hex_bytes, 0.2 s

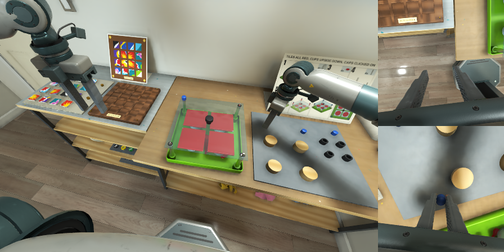R 370 522 452, 0 100 0, -65 0 -76, 21. L -319 330 359, 0 100 0, 99 0 -17, 60. Base. Camera 587, 0 76 64, 100 0 0

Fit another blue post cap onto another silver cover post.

7209645E580280B787ED180080080080080080087D800800800
